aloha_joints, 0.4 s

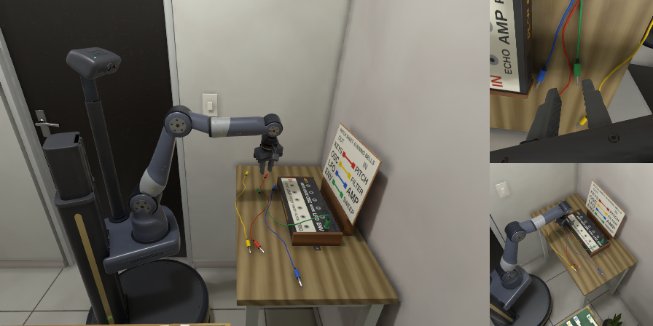R joints 20 31 57 13 92 -113, 544 -124 149, 8 22 -97, -100 -4 -9, 27. Torso joints 319. Base. Camera 19 -983 696, 39 80 -46, 90 -43 3
[0.354, 0.536, 0.993, 0.231, 1.613, -1.967, 0.25, 0.319, 0.000, 0.000, 0.000]

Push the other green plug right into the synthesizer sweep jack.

[0.424, 0.586, 1.148, 0.464, 1.533, -1.847, 0.25, 0.319, 0.000, 0.000, 0.000]
